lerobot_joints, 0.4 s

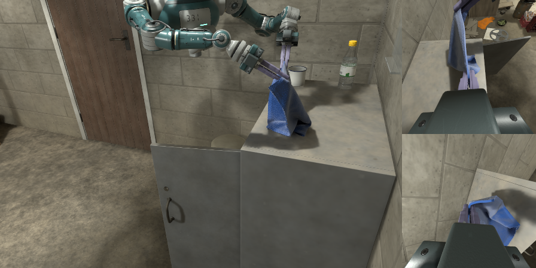R joints 76 4 -87 68 52 -29 110, 500 147 1121, 55 67 -50, -21 -47 -86, 4. L joints -23 52 33 125 84 -73 -29, 320 276 1092, 54 -46 -71, -65 -76 0, 3. Torso joints 694. Camera 1237 -397 1435, -82 29 -49, 36 93 -7
{"right_j1.pos": 75.6, "right_j2.pos": 4.3, "right_j3.pos": -87.1, "right_j4.pos": 67.8, "right_j5.pos": 52.3, "right_j6.pos": -29.1, "right_j7.pos": 109.8, "right_grip.pos": 5, "left_j1.pos": -22.9, "left_j2.pos": 51.8, "left_j3.pos": 33.1, "left_j4.pos": 124.8, "left_j5.pos": 83.8, "left_j6.pos": -72.7, "left_j7.pos": -28.8, "left_grip.pos": 4, "t1.pos": 694.5}

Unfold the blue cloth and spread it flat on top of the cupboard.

{"right_j1.pos": 76.6, "right_j2.pos": 4.5, "right_j3.pos": -87.6, "right_j4.pos": 64.8, "right_j5.pos": 57.0, "right_j6.pos": -27.4, "right_j7.pos": 105.3, "right_grip.pos": 8, "left_j1.pos": -23.2, "left_j2.pos": 51.6, "left_j3.pos": 33.6, "left_j4.pos": 124.8, "left_j5.pos": 83.9, "left_j6.pos": -72.9, "left_j7.pos": -28.9, "left_grip.pos": 0, "t1.pos": 694.5}
